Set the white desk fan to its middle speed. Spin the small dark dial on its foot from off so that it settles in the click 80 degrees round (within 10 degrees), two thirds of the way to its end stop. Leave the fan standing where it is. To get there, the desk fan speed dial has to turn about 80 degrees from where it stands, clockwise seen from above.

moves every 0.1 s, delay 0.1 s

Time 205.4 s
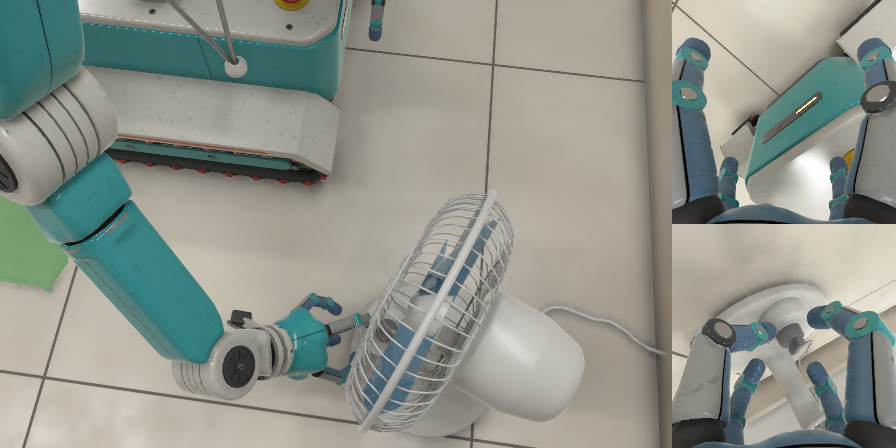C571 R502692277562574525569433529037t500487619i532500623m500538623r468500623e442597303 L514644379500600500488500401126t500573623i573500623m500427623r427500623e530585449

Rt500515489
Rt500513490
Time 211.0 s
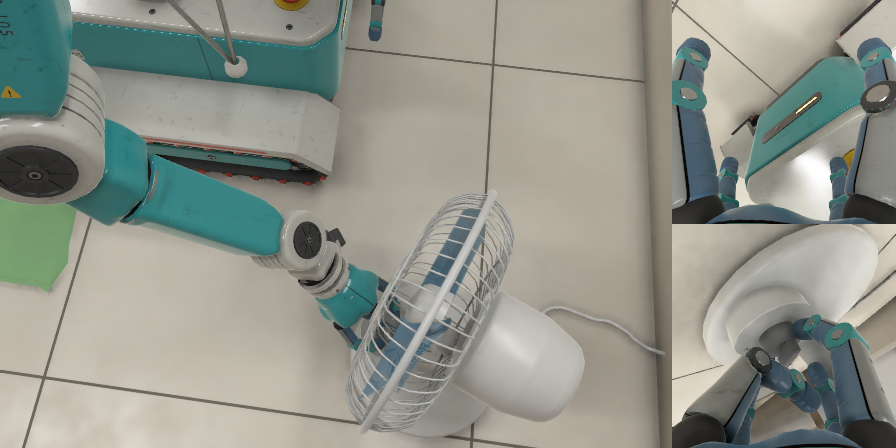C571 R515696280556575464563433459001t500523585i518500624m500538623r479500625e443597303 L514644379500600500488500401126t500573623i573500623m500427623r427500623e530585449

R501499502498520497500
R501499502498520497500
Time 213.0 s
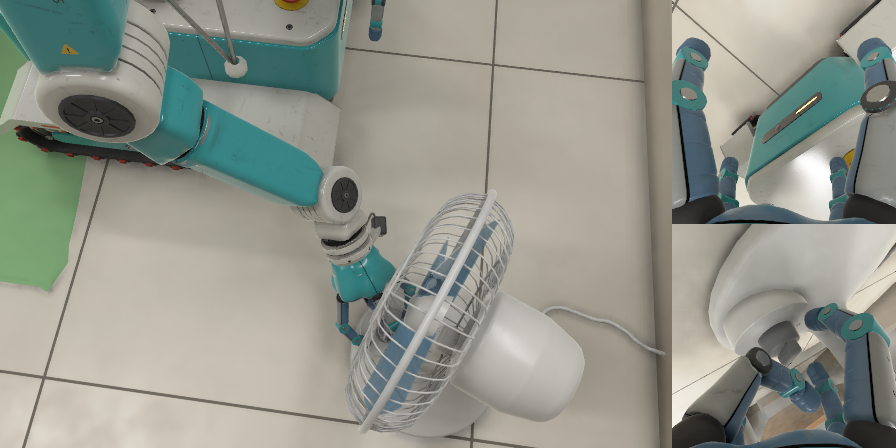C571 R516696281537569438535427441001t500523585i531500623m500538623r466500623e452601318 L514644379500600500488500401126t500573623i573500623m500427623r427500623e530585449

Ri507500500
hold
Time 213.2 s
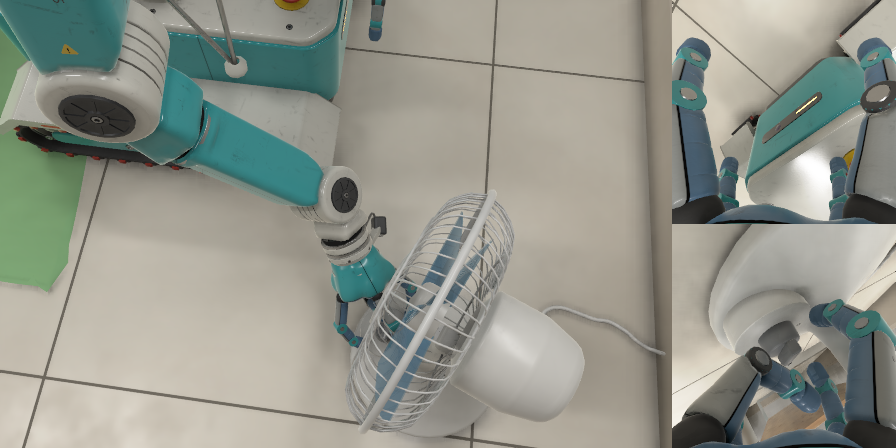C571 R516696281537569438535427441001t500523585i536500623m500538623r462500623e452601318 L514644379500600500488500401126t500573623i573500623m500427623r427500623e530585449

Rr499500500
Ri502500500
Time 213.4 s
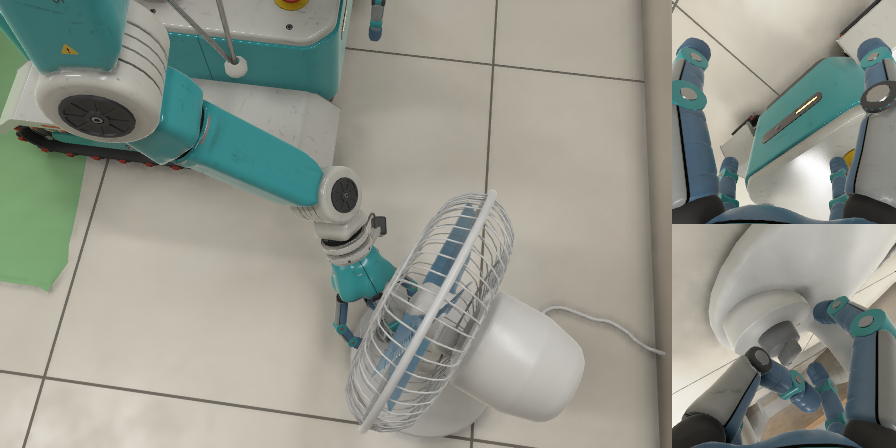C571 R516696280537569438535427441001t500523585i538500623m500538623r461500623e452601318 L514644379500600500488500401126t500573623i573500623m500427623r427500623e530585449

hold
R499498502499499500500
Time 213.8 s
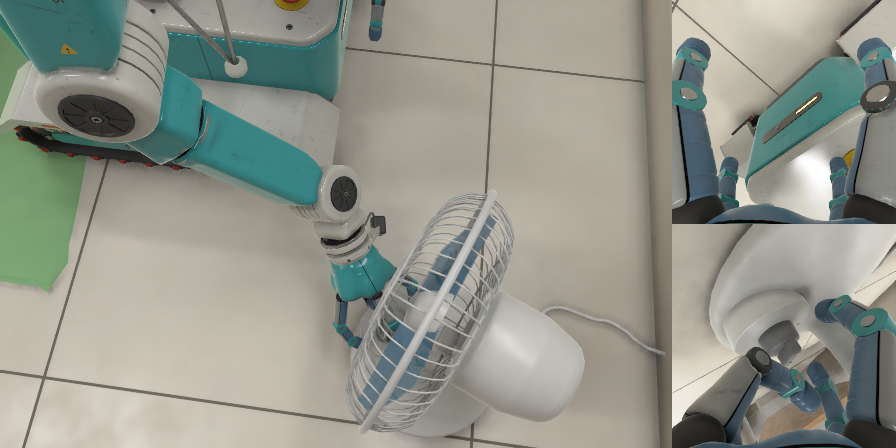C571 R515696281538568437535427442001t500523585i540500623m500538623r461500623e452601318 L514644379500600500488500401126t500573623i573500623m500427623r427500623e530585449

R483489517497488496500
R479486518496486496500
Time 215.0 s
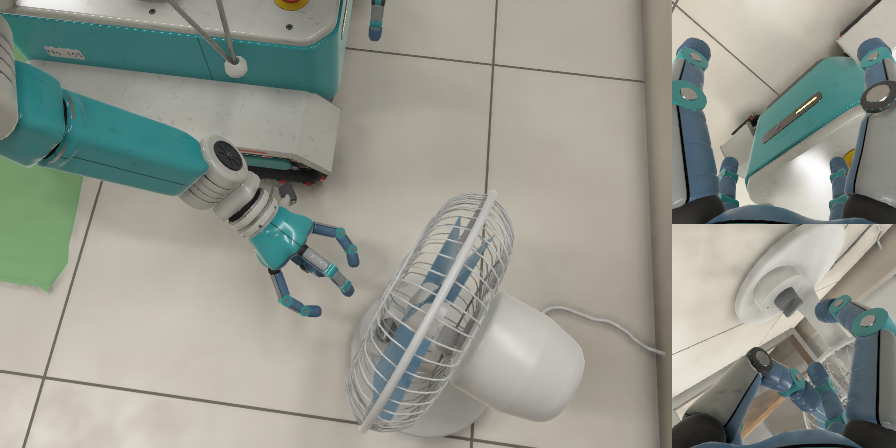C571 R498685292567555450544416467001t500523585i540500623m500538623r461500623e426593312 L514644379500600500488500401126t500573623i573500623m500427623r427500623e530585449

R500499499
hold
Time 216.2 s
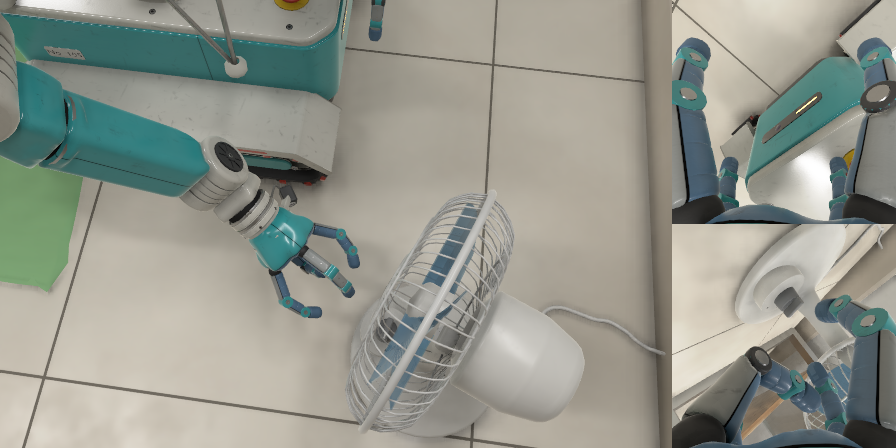C571 R498685292567555450544416467001t500523585i540500623m500538623r461500623e426593312 L514644379500600500488500401126t500573623i573500623m500427623r427500623e530585449

hold
hold
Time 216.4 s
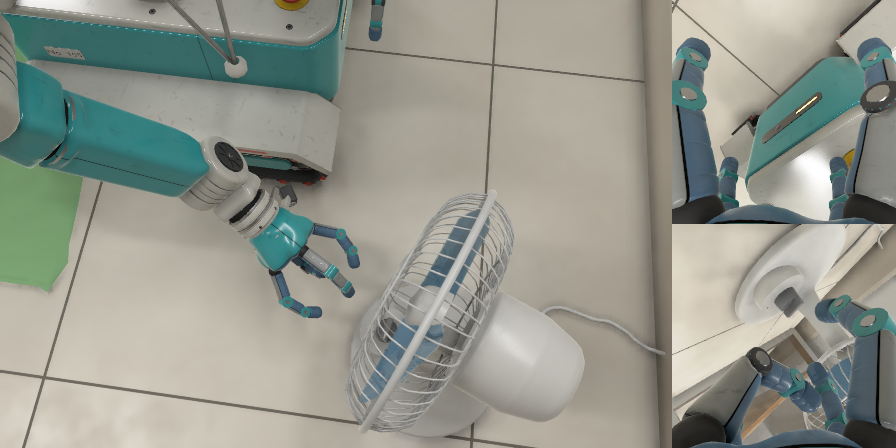C571 R498685292567555450544416467001t500523585i540500623m500538623r461500623e426593312 L514644379500600500488500401126t500573623i573500623m500427623r427500623e530585449

hold
hold
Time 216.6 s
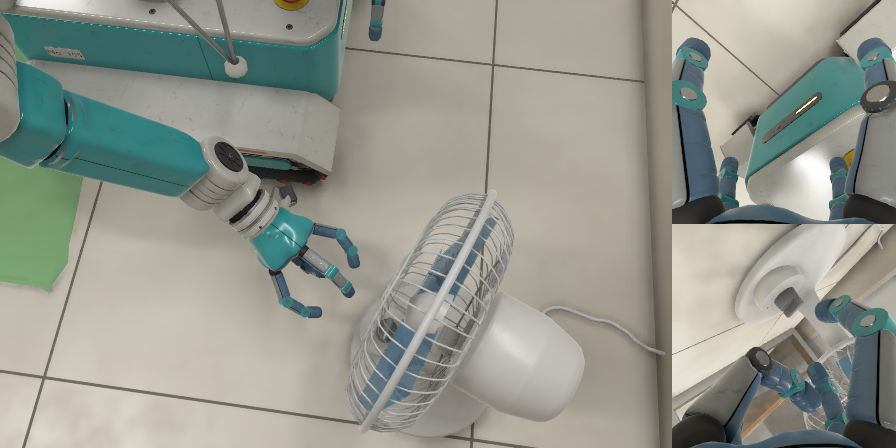C571 R498685292567555450544416467001t500523585i540500623m500538623r461500623e426593312 L514644379500600500488500401126t500573623i573500623m500427623r427500623e530585449

hold
hold
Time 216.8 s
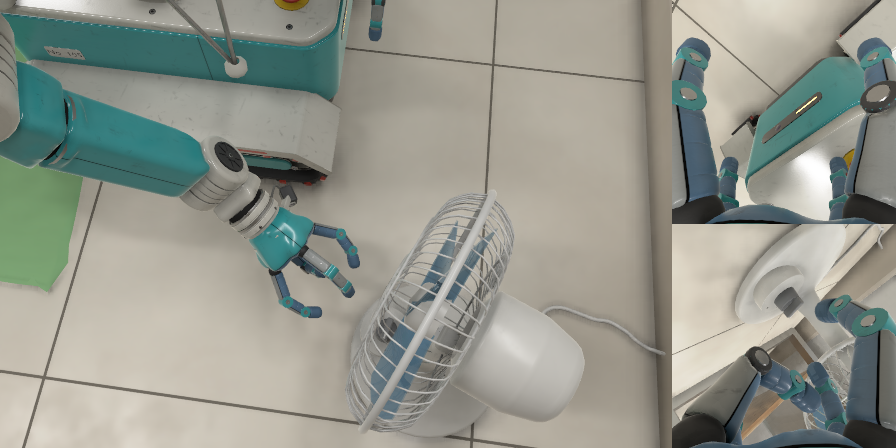C571 R498685292567555450544416467001t500523585i540500623m500538623r461500623e426593312 L514644379500600500488500401126t500573623i573500623m500427623r427500623e530585449

hold
hold
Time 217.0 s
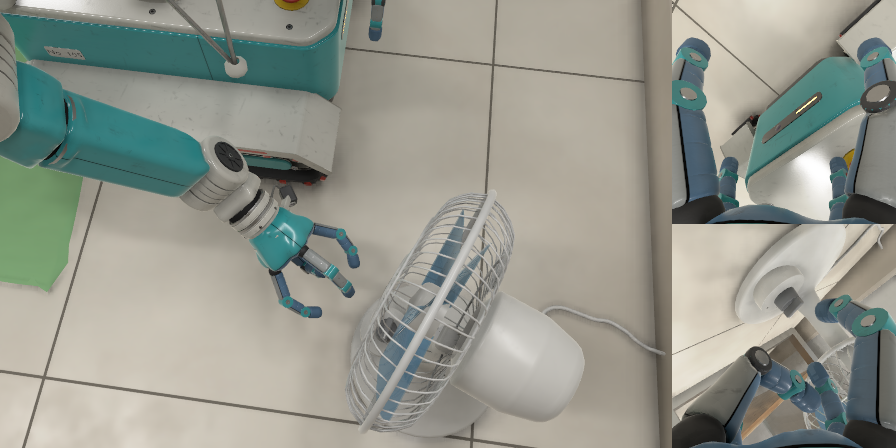C571 R498685292567555450544416467001t500523585i540500623m500538623r461500623e426593312 L514644379500600500488500401126t500573623i573500623m500427623r427500623e530585449

done
